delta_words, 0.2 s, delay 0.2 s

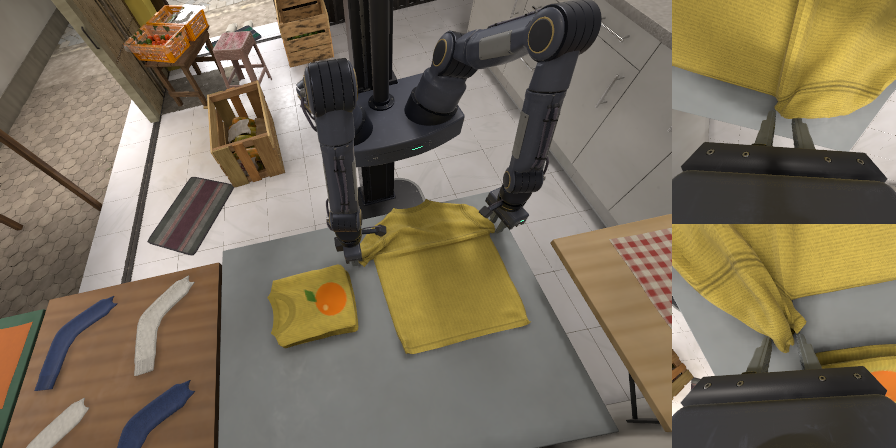R -69 891 421, 0 100 0, 12 0 -99, 36. L 368 890 496, 0 100 0, -38 0 93, 23. Base. Camera 911, -12 85 52, 99 14 0

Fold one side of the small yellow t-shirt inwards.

R right 0 tipaway 0 open 9 L left 1 near 1 tipaway 0 open 22
